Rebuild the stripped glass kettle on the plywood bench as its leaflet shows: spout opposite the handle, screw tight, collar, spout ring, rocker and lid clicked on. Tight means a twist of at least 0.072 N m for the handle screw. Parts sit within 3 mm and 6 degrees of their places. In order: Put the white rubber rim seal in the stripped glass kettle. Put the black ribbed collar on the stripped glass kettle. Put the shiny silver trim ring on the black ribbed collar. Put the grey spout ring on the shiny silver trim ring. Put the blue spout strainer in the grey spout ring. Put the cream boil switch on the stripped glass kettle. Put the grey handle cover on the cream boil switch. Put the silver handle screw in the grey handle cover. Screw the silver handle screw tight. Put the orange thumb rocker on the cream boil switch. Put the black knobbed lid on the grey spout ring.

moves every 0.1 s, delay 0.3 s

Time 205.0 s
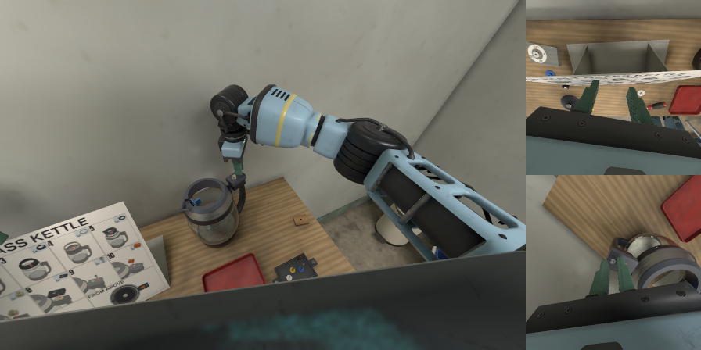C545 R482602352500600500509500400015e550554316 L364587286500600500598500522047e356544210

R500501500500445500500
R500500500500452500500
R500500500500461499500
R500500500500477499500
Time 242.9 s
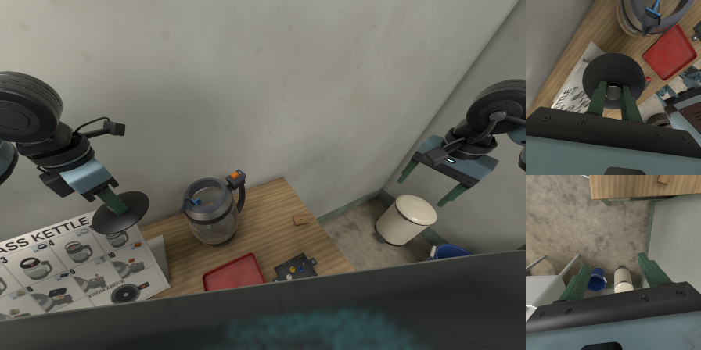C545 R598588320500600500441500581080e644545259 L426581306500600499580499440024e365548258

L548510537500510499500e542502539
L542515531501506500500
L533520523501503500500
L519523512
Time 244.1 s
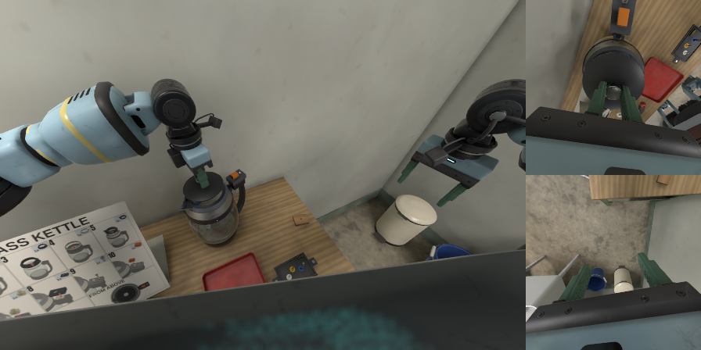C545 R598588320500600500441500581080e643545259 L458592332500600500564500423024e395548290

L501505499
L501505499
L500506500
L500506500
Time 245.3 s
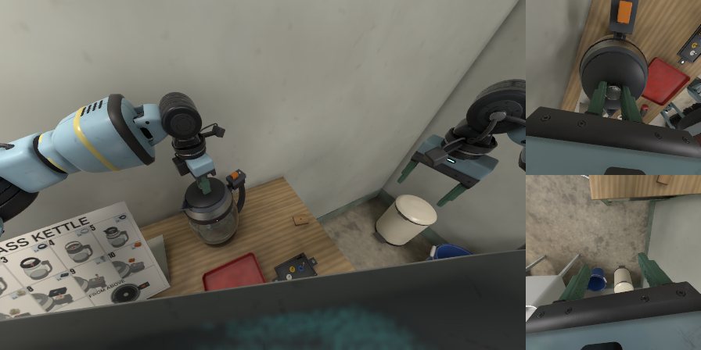C545 R598588320500600500441500581080e644545260 L459598331498600501564502423024e395551290

L500512500
L500500501
hold
R500499501
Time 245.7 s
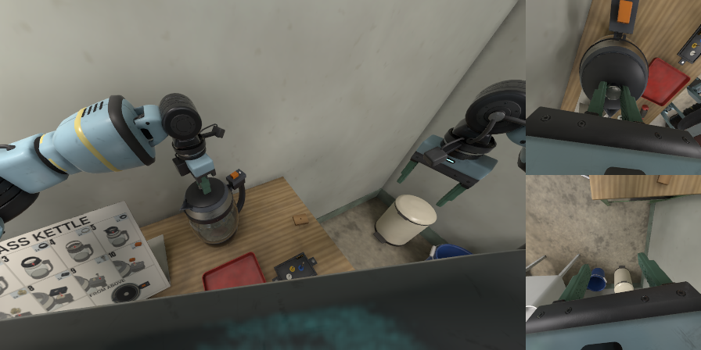C545 R598588321500600500441500581080e643545260 L458598332498600501564502423024e395551290

hold
hold
hold
L501499500
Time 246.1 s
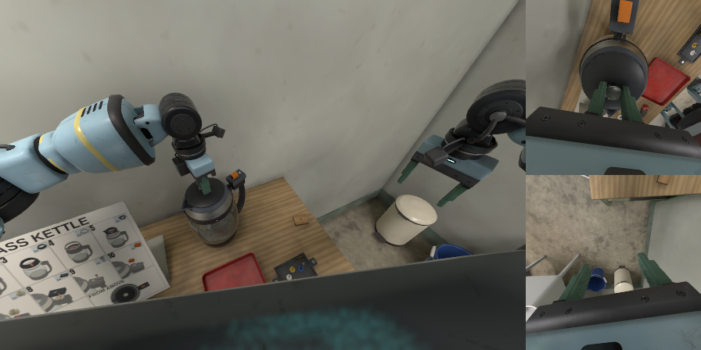C545 R598588320500600500441500581080e644545259 L458598331498600501564502423024e395551290

L501498500
hold
hold
L500498500500500500516
hold
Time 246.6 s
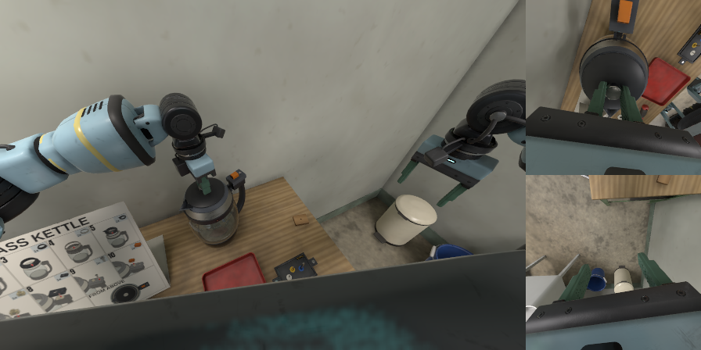C545 R598588320500600500441500581080e644545259 L459598331498600501564502423024e395551290

L500499500
hold
L500499500
L500487500
L498474499500499500540
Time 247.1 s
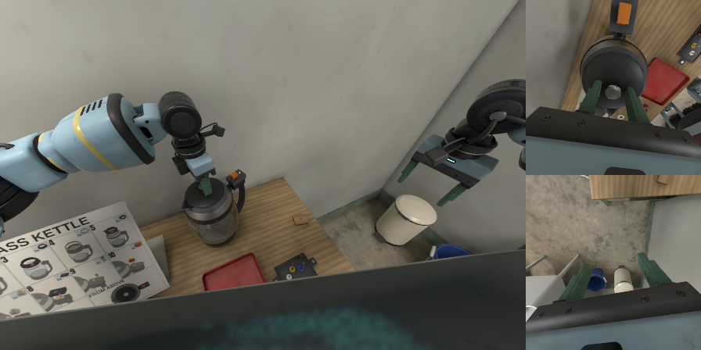C545 R598588320500600500441500581080e643545260 L458597331498600501564502423040e395551290

L487467495500497500540
L475468490500495500540
L462472486500492500528e470480477
L453478482499490499500e463478469
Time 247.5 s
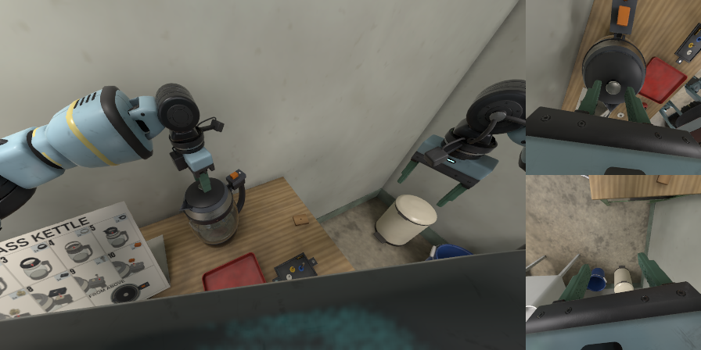C545 R598588320500600500441500581080e644545259 L458592331498600501564502423047e395548290

L448483480499489499500e461486464
L448489479499490499500e463496463
L453490482500492500500e469499464
L459493484500493500500e476500468
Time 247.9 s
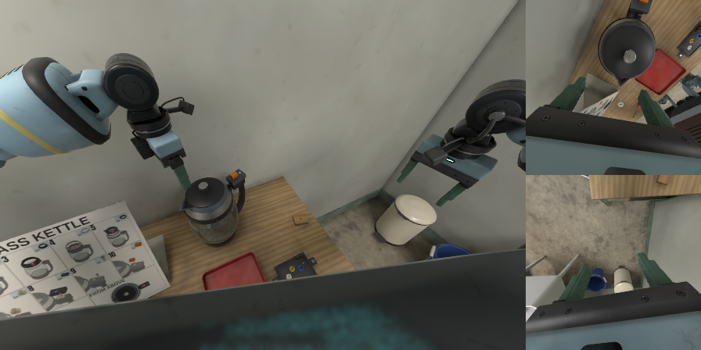C545 R598588321500600500441500581080e643546260 L441579325499600501573501432089e379540277

L470497488
L480501492499498500500
L490501496
hold
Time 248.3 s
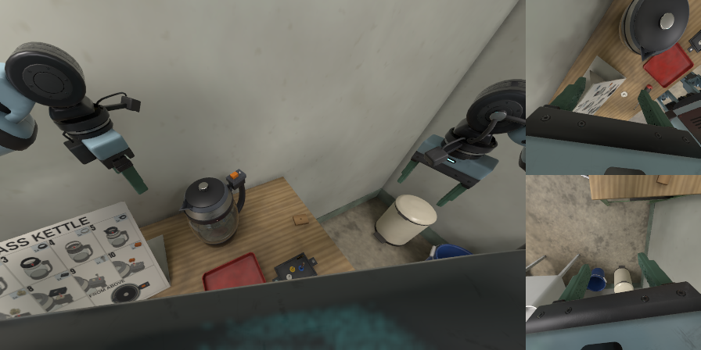C545 R598588320500600500441500581080e644545259 L424575317500600501580501440089e370539265

hold
hold
hold
hold
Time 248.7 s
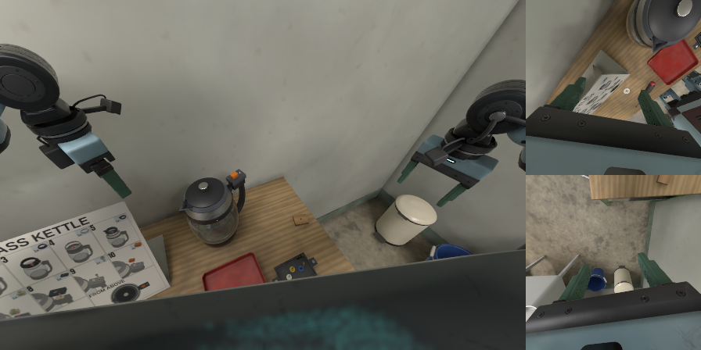C545 R598588320500600500441500581080e644545259 L418576315500600500581500442089e367540261

hold
hold
hold
hold
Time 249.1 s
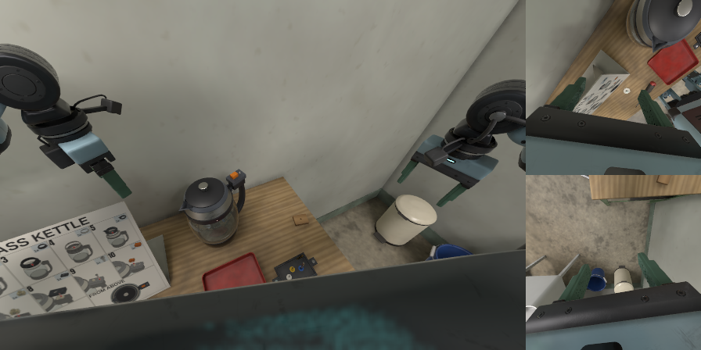C545 R598588320500600500441500581080e644545259 L418576315500600500581500442089e367540261

hold
hold
hold
hold
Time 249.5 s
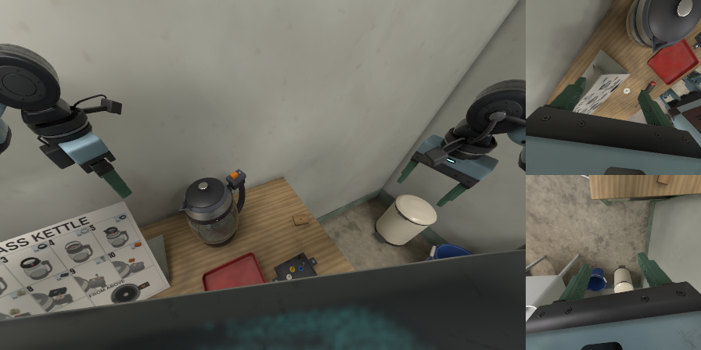C545 R598588320500600500441500581080e643545259 L418576315500600500581500442089e367540261

done
